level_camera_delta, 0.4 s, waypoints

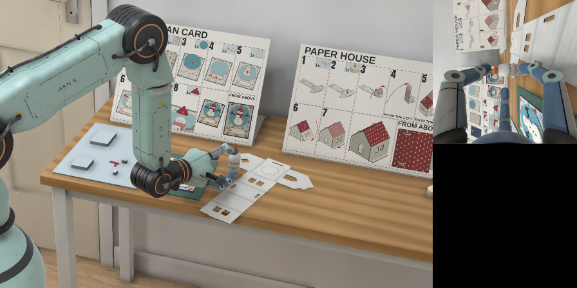R 73 947 1535, 68 23 70, -44 89 14, 56, tips 0 -36 146, 31 18 147, -31 18 147. Base. Camera 1014, 3 50 86, 100 -5 0

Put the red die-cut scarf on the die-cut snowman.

R430482493492504541502t500497500i502501500m498501500 B500500500
